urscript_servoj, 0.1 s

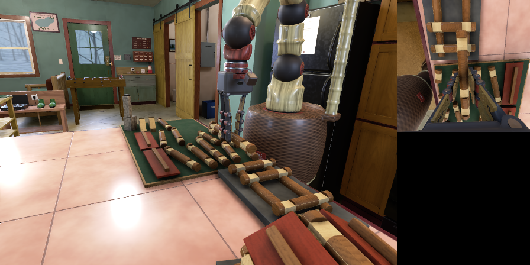R joints -12 8 30 99 -1 44 123, 539 103 120, 0 -1 -100, 93 -36 0, 24. Torso joints 293. Camera 1075 524 331, -66 -69 -30, -73 68 1
servoj([-0.2029, 0.1415, 0.5159, 1.7261, -0.0129, 0.7594, 2.1479])
rq_move(209)
set_torso([0.293])

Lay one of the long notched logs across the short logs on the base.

servoj([-0.2788, 0.2179, 0.4950, 1.6373, -0.0020, 0.7861, 2.2230])
rq_move(255)
